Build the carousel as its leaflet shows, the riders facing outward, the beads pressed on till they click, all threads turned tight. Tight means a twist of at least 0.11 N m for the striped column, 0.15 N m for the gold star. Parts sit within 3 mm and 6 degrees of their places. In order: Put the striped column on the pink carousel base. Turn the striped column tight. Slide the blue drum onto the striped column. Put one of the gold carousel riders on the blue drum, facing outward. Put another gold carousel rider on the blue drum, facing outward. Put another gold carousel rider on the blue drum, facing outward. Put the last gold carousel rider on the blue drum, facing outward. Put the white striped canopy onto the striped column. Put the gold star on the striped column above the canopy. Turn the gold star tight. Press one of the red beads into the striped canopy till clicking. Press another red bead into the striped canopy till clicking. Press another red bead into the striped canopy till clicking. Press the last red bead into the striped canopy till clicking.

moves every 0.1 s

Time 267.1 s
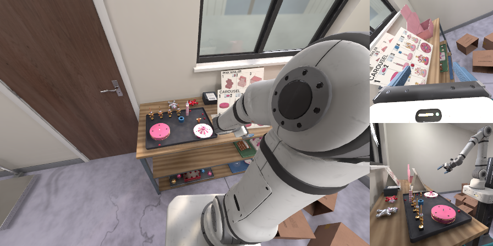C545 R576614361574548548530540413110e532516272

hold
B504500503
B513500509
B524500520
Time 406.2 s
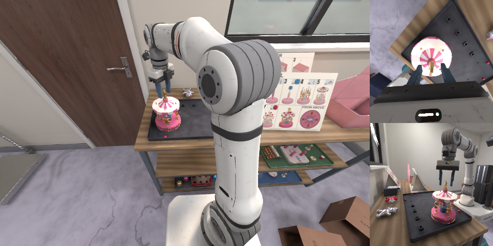C545 R472580379501600502549498587048e515522296

R501499500500444500500
R500500500500445500500
R500501500499445499500
R500500500500444499500
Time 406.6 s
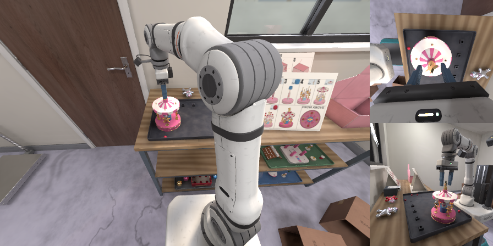C545 R472581379500600502474498597048e515522295

R500499500500444500500
R500499500500445500500
R500500500499445499500
R500500500499445499500
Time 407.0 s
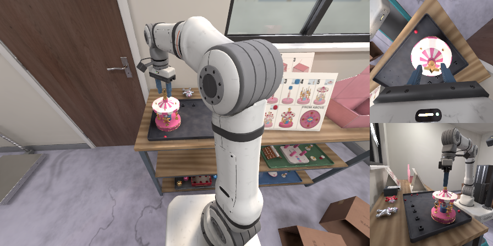C545 R472580379500600502414499551048e515522295

R500500500500444500500
R500500500500444500500
R500500500500456500500
R500500500500477499500
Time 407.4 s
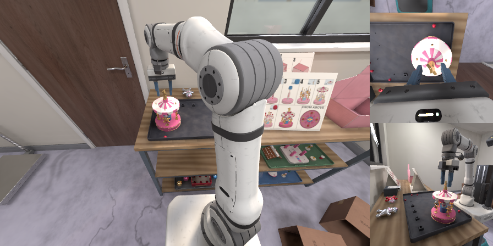C545 R472580379500600502402500481048e515522295

hold
hold
hold
R500500500500500500460
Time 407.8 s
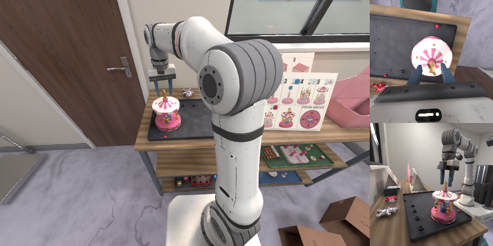C545 R472580379500600503403501475048e515522295

R500500500500500500460
R500500500500500500460
R500500500500500500462
hold
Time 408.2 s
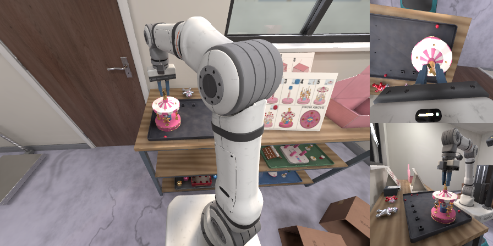C545 R472580379500600502403501475016e515522295

hold
hold
hold
R500500500500504500500
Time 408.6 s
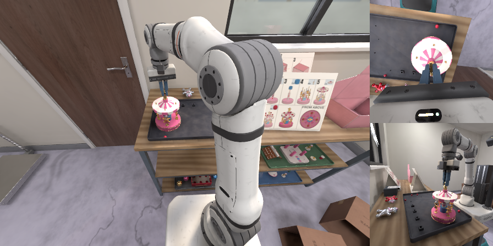C545 R472580379500600502403501475007e515522295

R500500500500521500500
R500500500500539500500
R500500500500550500500
R501500500500552500500
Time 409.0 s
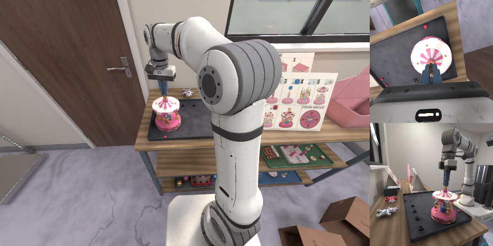C545 R472580379500600502404500528006e515522296

R501500500500552501500
R501500500501552501500
R501500500501553500500
R501500500500553500500
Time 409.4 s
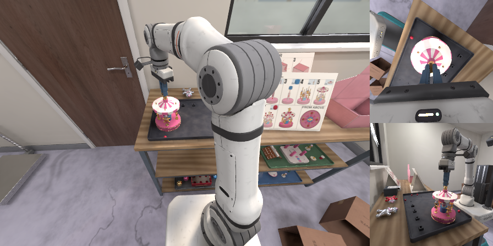C545 R472580379500600502447499585006e515522296

R501500500500553500500
R501500500501549500500
R501500500501533500500
hold
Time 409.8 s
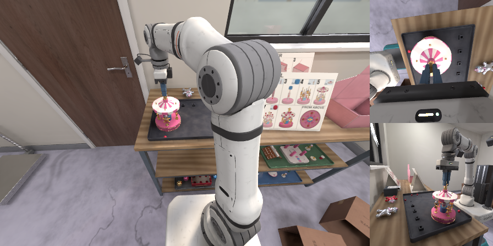C545 R472580379500600502499498600007e515522296

hold
hold
R501500500500501500523
hold
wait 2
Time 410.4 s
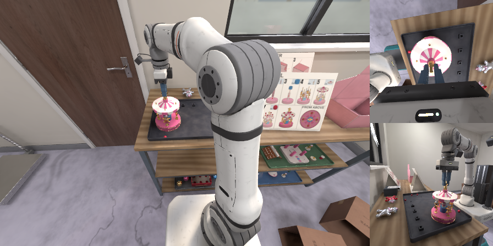C545 R472581379500600502500498600017e515522296

hold
hold
hold
hold
R499489499
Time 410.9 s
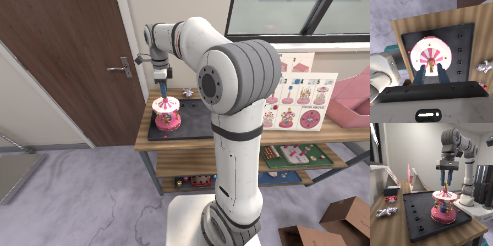C545 R472581379500600502501498600030e515522296

R500478499
R506473498500499500500
R516478499500498498500
R532491501500497496500
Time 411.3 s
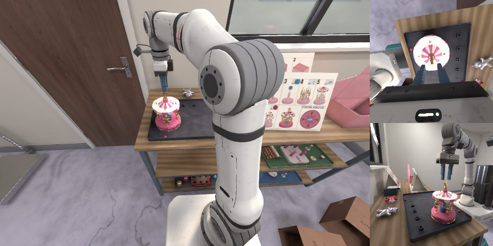C545 R475572379501600502500498600030e516522295

R544505503500496494500
R553516507500495493500
R555521512500494492500
R554525518500494492500
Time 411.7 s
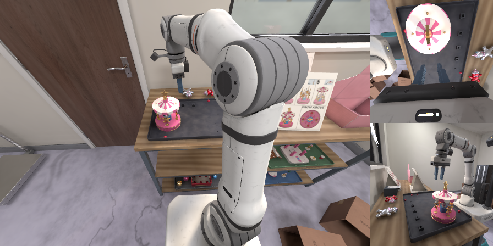C545 R494576381510599502493498600030e521521293

R551528522501495492500
R550530525501495492500
R549530526501495492500
R549530526502495492500
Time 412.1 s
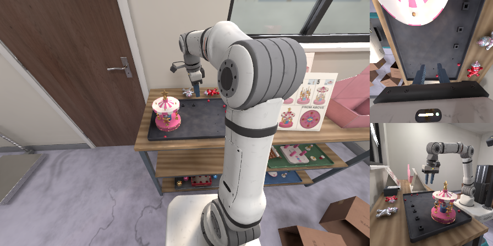C545 R515588391520598504486499599030e524522298

R548530526502495492500
R548530526502494492500
R548531527502494492500
R548530527502495492500
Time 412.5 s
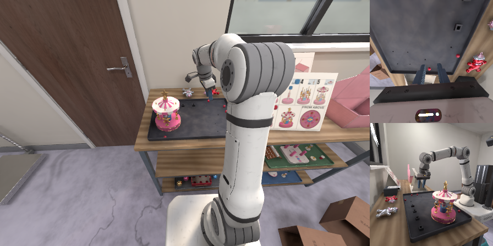C545 R535600401530595508478499598030e527525306

R547530526502495492500
R545528526503495493500
R541526523503495494500
R532519518502496495500
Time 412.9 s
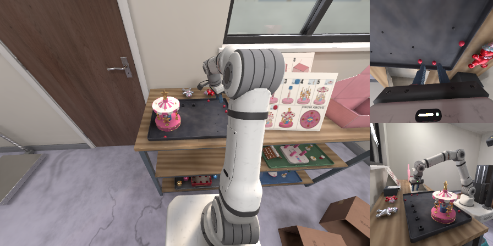C545 R553611411538591512472499596030e531529315

R522514513502498496500
R511507507
R504503502501499499500
hold
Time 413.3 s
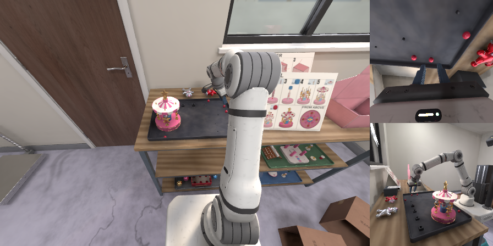C545 R559615414541590515469499595030e533531318

hold
hold
R503506502
R507513503500501499500
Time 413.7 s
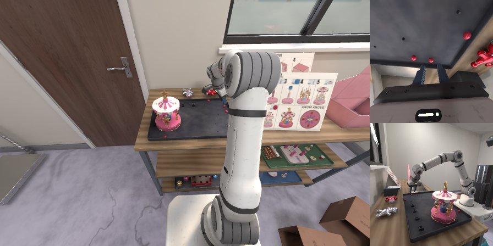C545 R560617415542590515469498595030e533531318

R509519503
R508519503
R507516502
R506513502
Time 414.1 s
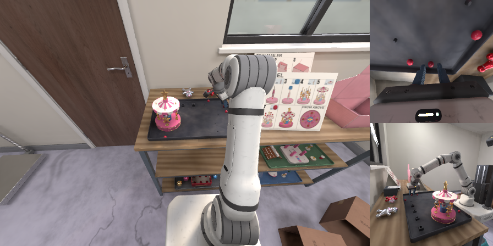C545 R563624415542589514470499595030e534534321

R504508501
hold
hold
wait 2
R500500500500500500470
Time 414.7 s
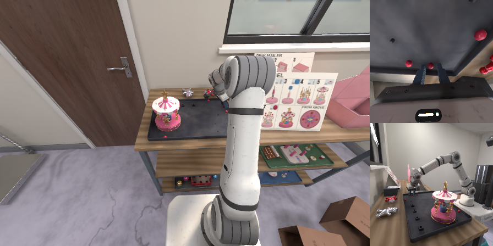C545 R564625416542589515470499595030e535535322

hold
hold
hold
hold
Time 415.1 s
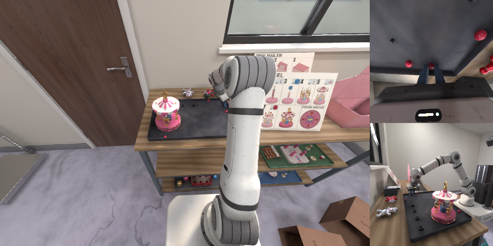C545 R564625416542589515470499595015e535535323

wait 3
R500492499
R498483499500499500500
R491473496500493500500
R482470492499486500500
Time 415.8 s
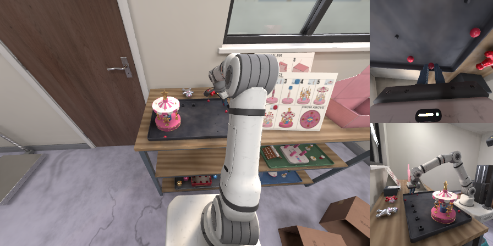C545 R563621416542589515469499595015e534533320

R467471486500476500500
R455476481500467500500
R447479478500461500500
R445478477499460501500
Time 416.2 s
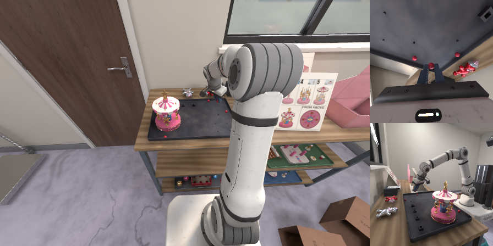C545 R546609409533589532431500572015e530524303

R444478476499460501500
R443478475499459501500
R443479475500459500500
R443478475500459500500
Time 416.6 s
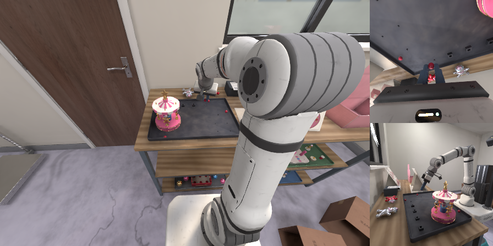C545 R523600399512589544403501524015e529518286

R443478474500459501500
R443478473499459501500
R444479474499460501500
R446480475499461500500
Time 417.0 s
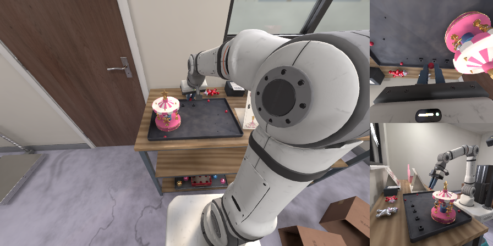C545 R501592388487589543405501469015e529516275

R454482477499466501500
R463487481499473501500
R476497488500482501500
R486505494500490500500
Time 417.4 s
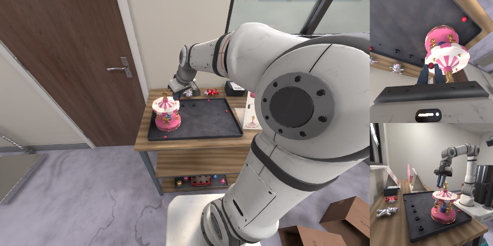C545 R485587381472589535423502436015e529516273

R494506498
R498503499
hold
hold
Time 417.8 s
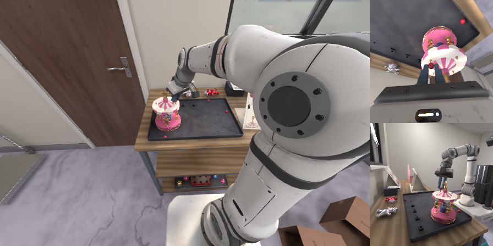C545 R484588380471589534426502433015e529516273

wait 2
R501499501
R501500501
R500501500
R500504500
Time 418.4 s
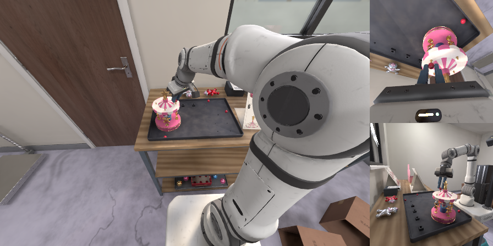C545 R484589380471589534426502433015e529516274

R500505500
R500506500
R500506500
R500506500
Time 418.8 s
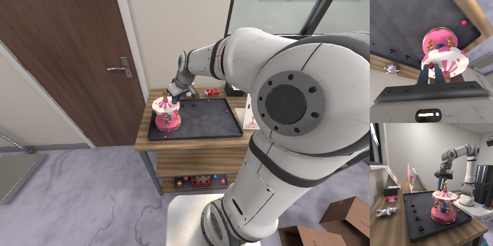C545 R484591380471589534426502433015e528516274

R500506500
R500506500
R500508500
R500509500499499500500
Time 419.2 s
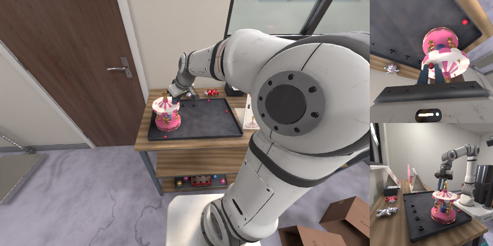C545 R484592381471589535426502433015e528516275

hold
hold
R499505500
R500502500
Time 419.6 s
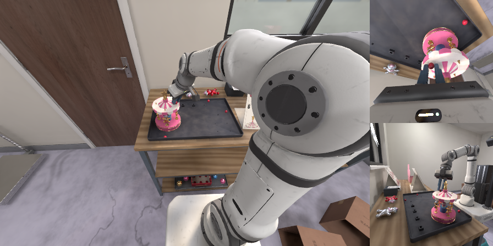C545 R484592381470589535426502433015e528516274

R500499500
R500496500
hold
hold
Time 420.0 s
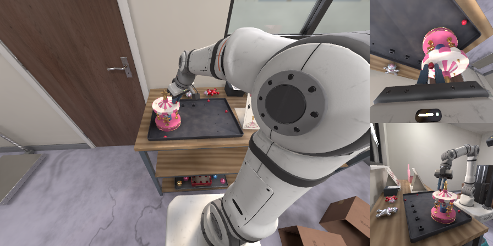C545 R484591380471589534426501433015e528516274

hold
R500502500
R500504499
hold
R500501500
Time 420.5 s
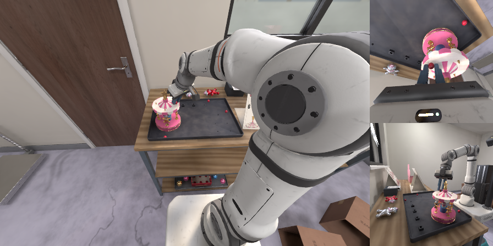C545 R484592380471589534426501433015e528516274

R500501500
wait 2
R500501500500500500510
R500501500500500500508
hold
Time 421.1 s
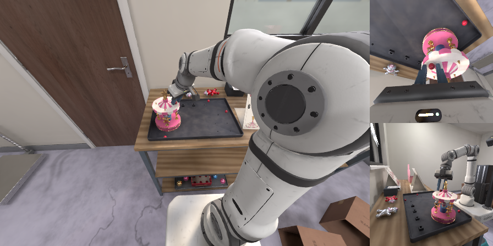C545 R484592380471589534426501433025e528516274

hold
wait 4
R503490496500501500507
R508481494500502500500
R518481496500508500500
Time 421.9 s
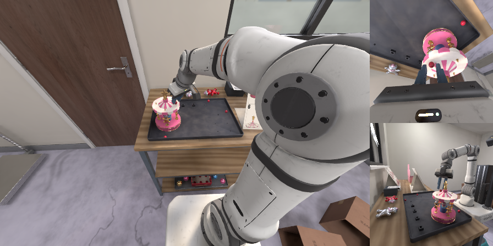C545 R485588379471589534425501434024e529516272

R527490503500515500500
R538502511500526500500
R546510516500534500500
R554516520500540500500
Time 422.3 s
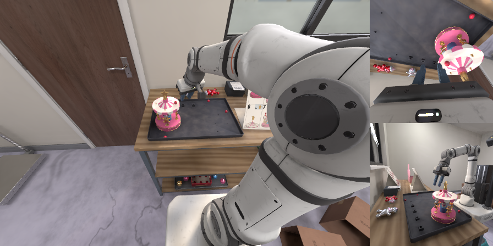C545 R499588382483589542408501461030e530516269

R558519521500544500500
R559520521500545500500
R559522520500545500500
R558525519500545499500
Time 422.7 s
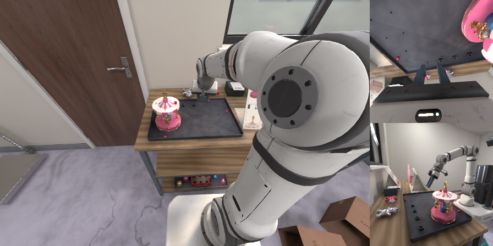C545 R523595390508589544402499520030e530516276

R557527517500546499500
R555529516500546499500
R554530516500545500500
R549527514501541499500
